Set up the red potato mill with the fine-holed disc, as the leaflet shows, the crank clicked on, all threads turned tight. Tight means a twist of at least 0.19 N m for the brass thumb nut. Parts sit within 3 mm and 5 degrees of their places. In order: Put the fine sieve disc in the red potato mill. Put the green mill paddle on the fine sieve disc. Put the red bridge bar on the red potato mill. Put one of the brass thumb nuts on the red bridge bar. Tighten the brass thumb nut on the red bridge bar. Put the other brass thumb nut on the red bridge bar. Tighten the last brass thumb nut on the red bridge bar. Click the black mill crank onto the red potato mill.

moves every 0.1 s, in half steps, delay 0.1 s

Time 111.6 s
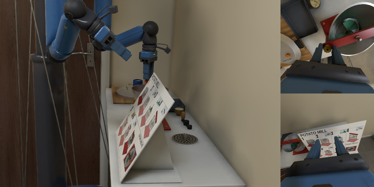C514 R491539544576564508510500401047e416546599 L510582655500600500460500408033e448546700

L498500500500410500500
L500500500500392500500
L500500500500388500500
L500500500502388500500
L500498500502388500500
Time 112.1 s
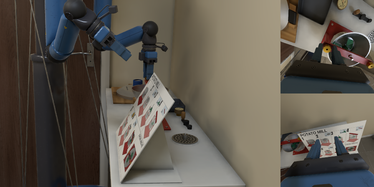C514 R491539544576564508510500401047e416546599 L510582655500600500546500411033e448545700

L500498500500388500500
L500500500500388500500
L500500502500388500500
L500500500500388500500
L498500500500388502500
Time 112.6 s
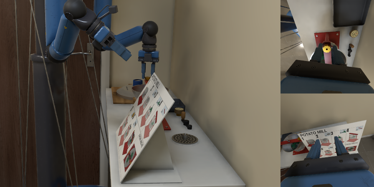C514 R491539544576564508510500401047e416546599 L510582655500600500600500498033e448545700

L500498500500388502500
L500498500500388500500
L500500500500388500500
L500500500500388500500
L500500500500388500500
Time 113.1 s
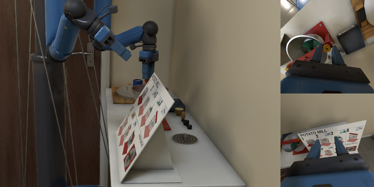C514 R491539544576564508510500401047e416546599 L510582655500600500550501587033e448545700

L500498500500388500500
L500498500500388502500
L500500500500388502500
L500500500502388500500
L500500500502388500500
